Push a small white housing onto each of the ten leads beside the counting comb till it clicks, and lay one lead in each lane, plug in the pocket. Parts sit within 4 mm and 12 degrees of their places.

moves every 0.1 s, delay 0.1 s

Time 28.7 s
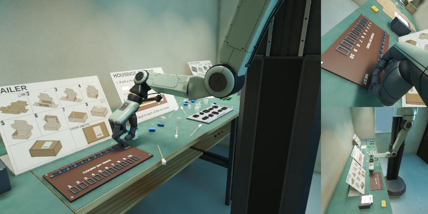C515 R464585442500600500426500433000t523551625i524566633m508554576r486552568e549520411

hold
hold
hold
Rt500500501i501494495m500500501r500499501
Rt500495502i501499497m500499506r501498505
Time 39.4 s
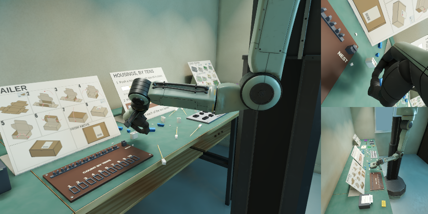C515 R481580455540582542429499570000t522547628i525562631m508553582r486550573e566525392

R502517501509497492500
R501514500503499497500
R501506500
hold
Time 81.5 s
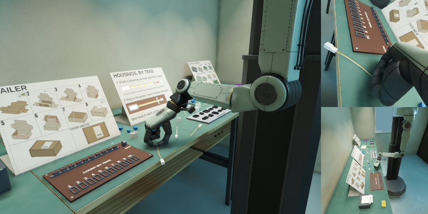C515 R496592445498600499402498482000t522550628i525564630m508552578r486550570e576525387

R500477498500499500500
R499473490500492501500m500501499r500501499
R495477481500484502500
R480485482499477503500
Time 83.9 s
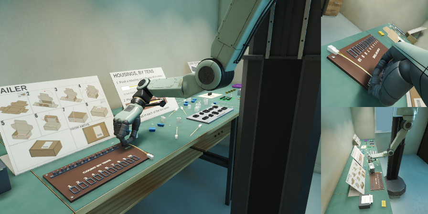C515 R466586440488597479447476419000t523550628i525564630m508554576r486552567e543516421

R499500501
R499500501
R498500501
hold
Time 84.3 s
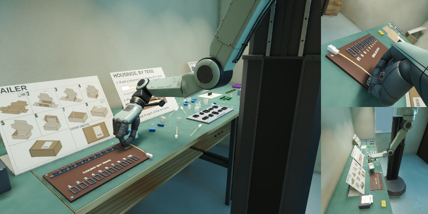C515 R465586440488597480447477418000t523550628i525564630m508554576r486552567e543516421

hold
R500499500
R501499500
hold
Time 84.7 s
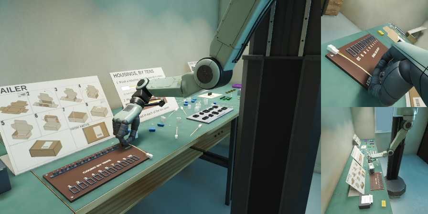C515 R465586440488597480447477418000t523550628i525564630m508554576r486552567e543516421

R500500500
hold
R500501500
R499500500
hold
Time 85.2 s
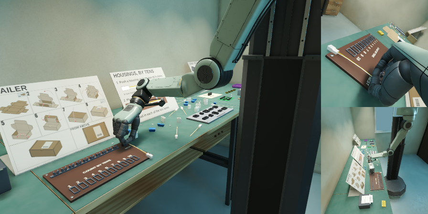C515 R465586440488597480447477418000t523550628i525564630m508554576r486552567e543516421

hold
R500500501
hold
hold
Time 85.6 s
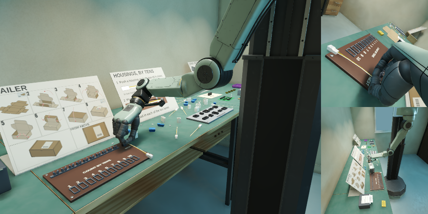C515 R465586440488597480447477418000t523550628i525564630m508554576r486552567e543516421

R499500501
hold
hold
R500500500
R501500499
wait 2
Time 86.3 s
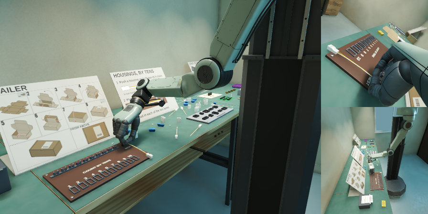C515 R465586440488597480447477418000t523550628i525564630m508554576r486552567e543516421

R500500500
R499500501
hold
R499500501
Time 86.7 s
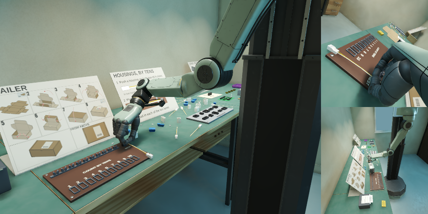C515 R465586440488597480447477418000t523550628i525564630m508554576r486552567e543516421

hold
R498499501
hold
hold
R501500500
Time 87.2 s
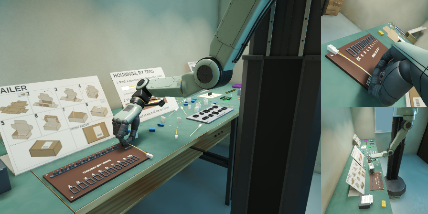C515 R465586440488597480447477418000t523550628i525564630m508554576r486552567e542515421

R503500498
R504499497
R503496497
R501491499
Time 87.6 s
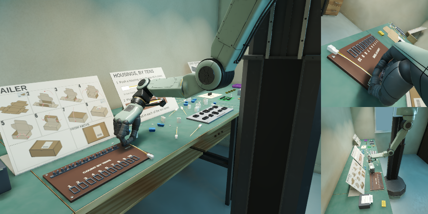C515 R466586439488597480447477418000t523550628i525564630m508554576r486552567e544516420

R499487501501501499500
R494486506504504498500
R489488509507506497500
R489491508507506497500
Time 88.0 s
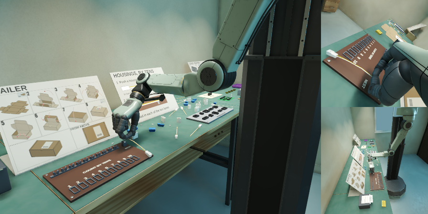C515 R465580441490598484443481420000t523550628i525564630m508554576r486552567e545517419

R491494506506505497500
R495497504
hold
hold
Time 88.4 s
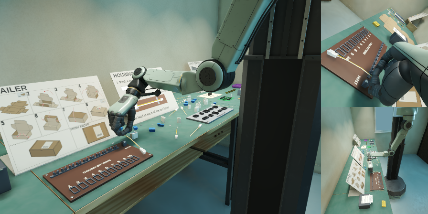C515 R461578444493599492438489422000t523550628i525564630m508554576r486552567e544517418

hold
R505505497497498501500
R508510493494495502500
R510513492492494503500
R510513492491494502500
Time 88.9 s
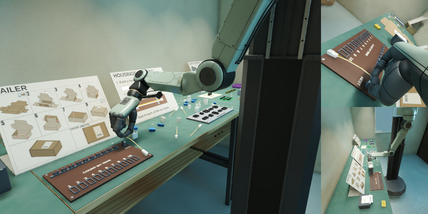C515 R463580442491599487441484421000t523550628i525564630m508554576r486552567e544517419

R507512494494496501500
R502509498497498501500
R499505501499499500500
R498502502
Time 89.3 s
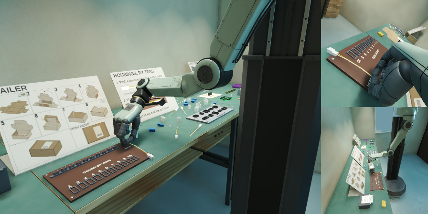C515 R466585439490597477447475419000t523550628i525564630m508554576r486552567e542515421

R498500502
R498500502
hold
R498499501
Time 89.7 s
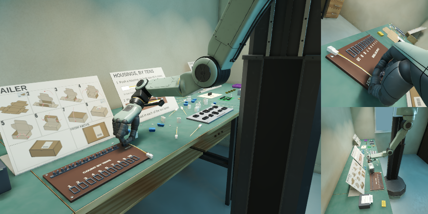C515 R465586440490597477447475419000t523550628i525564630m508554576r486552567e541514423

hold
hold
R500500500
R501499499
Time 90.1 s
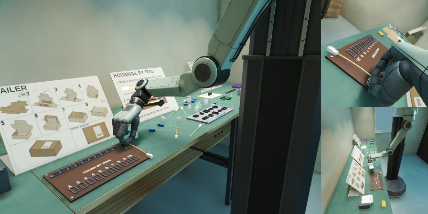C515 R465586440490597477447475419000t523550628i525564630m508554576r486552567e541514423

hold
hold
R500500500
R499500501
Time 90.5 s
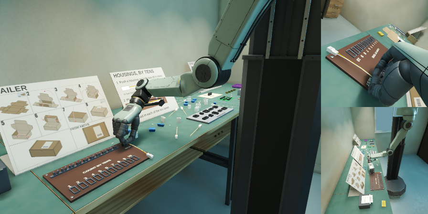C515 R465586440490597477447476419000t523550628i525564630m508554576r486552567e541515422

hold
R499500501
hold
hold
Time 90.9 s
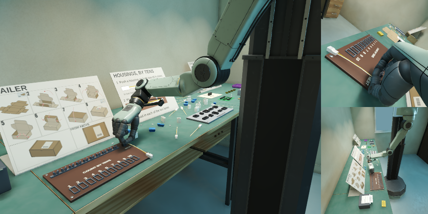C515 R465586440490597477447475419000t523550628i525564630m508554576r486552567e541514423

R500500500
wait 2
R499500501
R498500502
R497499503
R496500503
